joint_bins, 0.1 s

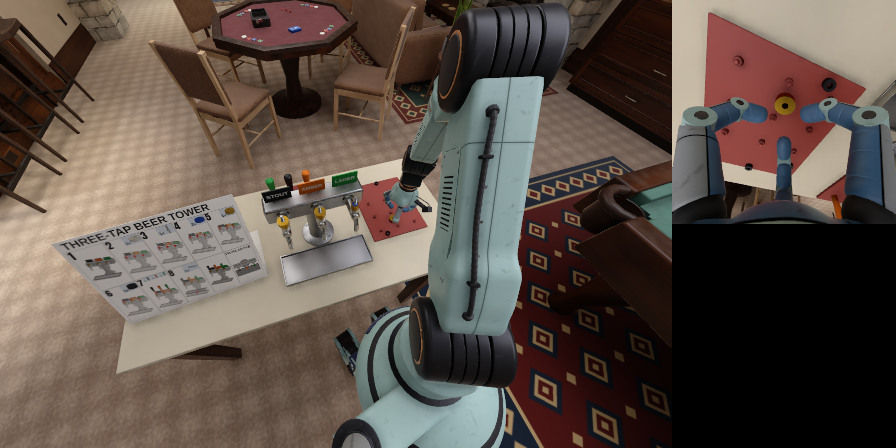R joints 34 33 117 12 23 -116, 335 -249 62, 0 0 -100, 32 95 0, 40, tips 0 -28 132, 25 14 133, -24 14 132. Torso joints 267. Base. Camera 33 176 741, 46 -26 -85, -49 -87 0

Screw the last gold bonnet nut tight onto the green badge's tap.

128 132 127 130 125 121 73 128 128 128 128 128 128 128 128 128 128 128 128 128
